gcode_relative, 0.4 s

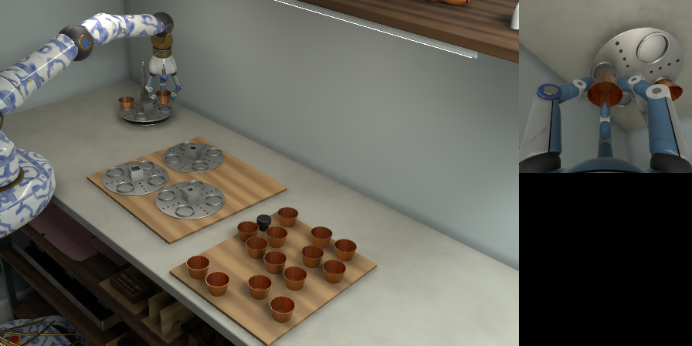R 720 145 84, 8 12 -99, -44 89 8, 42, tips 0 -30 146, 25 14 146, -26 14 146. Base. Camera -453 -1412 917, 63 59 -50, 70 -71 4

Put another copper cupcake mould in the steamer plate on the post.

G91 G1 X0.1 Y1.3 Z-9.5 A0.0 B0.0 C0.0 S27.2
